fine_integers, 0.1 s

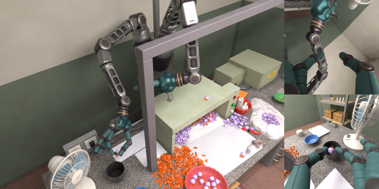R 746 569 165, 62 66 -42, 73 -68 -1, 24, tips 0 -28 231, 37 124 232, 0 24 234, -37 125 232. L 463 457 470, 77 -59 -25, 56 44 70, 60, tips 0 46 232, 37 -164 207, 0 -43 235, -37 -164 207. Camera 1003 1372 1293, -40 -66 -63, -82 57 -7
74610,56857,16455,-21473,-9242,-13575,2366,0,-2778,23132,3685,12393,23177,0,2418,23409,-3685,12490,23180,46325,45701,46950,12171,13536,1030,6038,0,4553,23185,3685,-16394,20662,0,-4315,23468,-3685,-16415,20652

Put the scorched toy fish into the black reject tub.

74636,56850,16500,-21473,-9247,-13577,871,0,-1644,22689,3685,12398,23172,0,625,22719,-3685,12496,23174,46332,45715,46943,12171,13537,1030,6069,0,4572,23178,3685,-16360,20660,0,-4343,23488,-3685,-16374,20649
